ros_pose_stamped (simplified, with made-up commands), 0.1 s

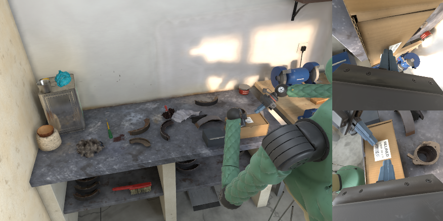R 776 -239 150, 16 69 -71, 98 -20 3, 0. L 758 -127 117, 35 -67 -66, 79 -16 59, 0. Base. Camera -413 845 1209, 78 -28 -57, -36 -93 -4
right_pose: {position: {x: 0.7759, y: -0.2391, z: 0.1504}, orientation: {x: -0.711, y: -0.589, z: -0.306, w: 0.231}}
right_gripper: {position: 0.0000}
left_pose: {position: {x: 0.7575, y: -0.1270, z: 0.1168}, orientation: {x: 0.761, y: 0.499, z: -0.043, w: 0.413}}
left_gripper: {position: 0.0000}
base: {forward: 0.0000, left: 0.0000, turn_left: 0.000}

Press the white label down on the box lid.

right_pose: {position: {x: 0.7814, y: -0.2060, z: 0.1326}, orientation: {x: -0.711, y: -0.589, z: -0.306, w: 0.231}}
left_pose: {position: {x: 0.7576, y: -0.1259, z: 0.1166}, orientation: {x: 0.762, y: 0.498, z: -0.044, w: 0.412}}
left_gripper: {position: 0.0001}
base: {forward: 0.0000, left: 0.0001, turn_left: 0.000}
